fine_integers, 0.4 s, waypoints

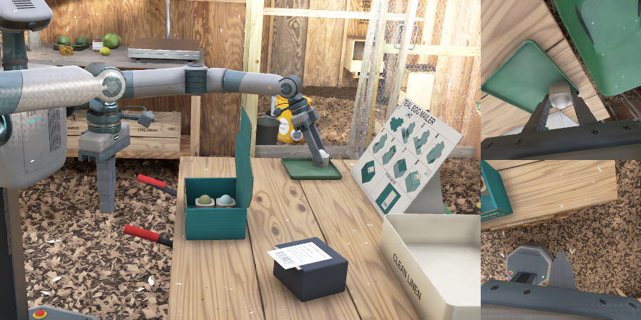R 500 -336 1012, 0 0 -100, 0 -100 0, 0. L 825 537 885, 49 -5 -87, 11 99 0, 50. Base. Camera 1038 -1306 1510, -24 91 -33, 96 27 5
49996,-33650,101200,31406,56,11,0,82489,53686,88488,1393,26187,-339,4964,0,0,0

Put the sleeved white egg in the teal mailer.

49998,-33645,101200,31420,56,14,0,82465,53644,88488,1390,26200,-348,4475,1,6,2
